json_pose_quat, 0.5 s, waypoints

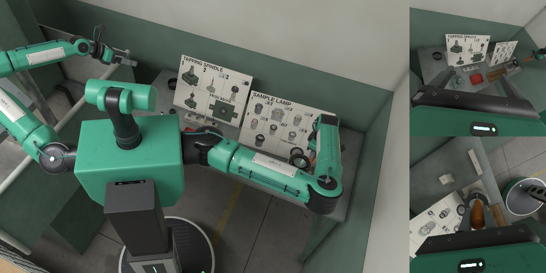R 166 -726 1086, -1 -1 -100, -69 73 0, 25. L 562 43 1345, 23 -78 -58, -85 -45 27, 110. Base. Camera -562 -188 2283, 59 -5 -81, -9 -100 -1
{"right": {"position": [0.166, -0.726, 1.086], "rotation": [0.006, 0.370, -0.929, 0.001], "gripper": 0.025}, "left": {"position": [0.562, 0.043, 1.345], "rotation": [0.331, 0.792, -0.404, 0.317], "gripper": 0.110}, "base": [0.000, 0.000, 0.000]}

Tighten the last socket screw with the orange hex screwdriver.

{"right": {"position": [0.167, -0.727, 1.086], "rotation": [0.006, 0.796, -0.606, -0.001], "gripper": 0.000}}
